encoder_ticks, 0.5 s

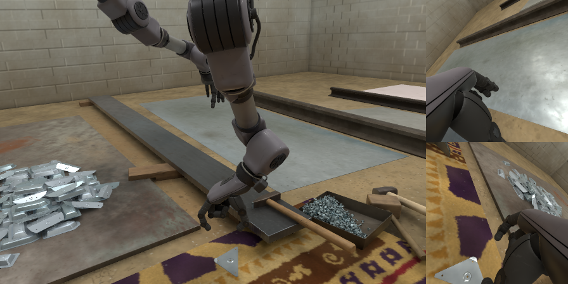R joints -40 11 84 57 -58 -125, -17 -240 100, 0 0 -100, -8 100 0, 40, tips 15 9 117, 24 84 118, 5 43 74, -11 40 66, -27 38 60. L joints 39 -18 31 149 37 -153, 620 -44 274, 0 0 -100, -100 0 0, 96, tips 15 12 123, 26 -105 124, 5 -106 125, -16 -106 122, -40 -102 103. Torso joints 24. Base. Camera -692 -436 549, 91 29 -31, 29 -96 -4
1592,2171,3007,2691,1386,621,40,15,9,117,24,84,118,5,43,74,-11,40,66,-27,38,60,2491,1839,2398,3738,2469,304,96,15,12,123,26,-105,124,5,-106,125,-16,-106,122,-40,-102,103,24,0,0,2048

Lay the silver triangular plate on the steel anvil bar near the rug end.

1720,2152,2759,2738,1434,489,40,15,8,117,24,84,118,5,43,74,-11,40,67,-27,38,59,2487,1839,2403,3739,2471,301,96,15,12,123,26,-105,124,5,-106,125,-16,-106,122,-40,-102,103,24,0,0,2048
